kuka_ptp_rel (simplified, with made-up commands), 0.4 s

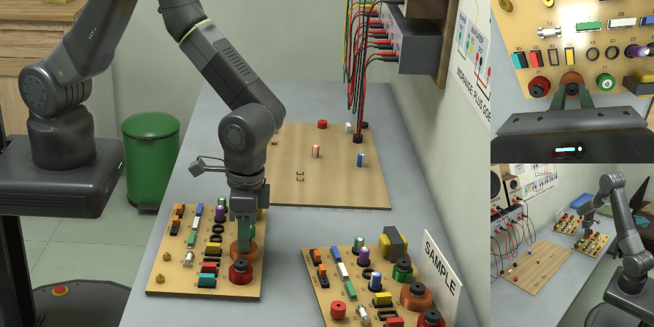R joints 28 49 82 0 49 151, 499 -310 48, 0 0 -100, -1 100 0, 25. Torso joints 405. Base. Camera 565 -1333 735, -6 89 -46, 100 7 1

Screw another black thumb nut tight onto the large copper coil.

PTP_REL {A1 0.01, A2 0.00, A3 0.01, A4 0.03, A5 -0.01, A6 10.70}
GRIP(39.6)
